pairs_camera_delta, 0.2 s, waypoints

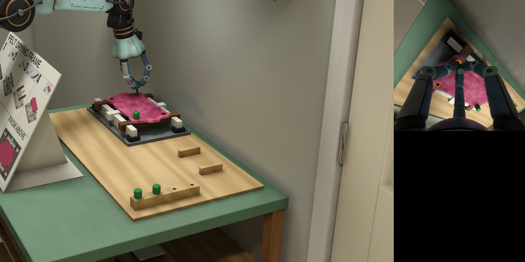R -180 -143 1946, 17 88 45, 68 22 -70, 13, tips 0 -13 146, 13 8 146, -12 7 146. Base. Camera 732, 3 -92 -39

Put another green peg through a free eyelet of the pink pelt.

position x=+0 y=+4 z=+2 grip=-13 thumb thumb_x=+0 thumb_y=+9 thumb_z=-4 index index_x=-11 index_y=-7 index_z=-6 middle middle_x=+9 middle_y=-6 middle_z=-5 | base forward=+0 left=+0 turn_left=+0.0
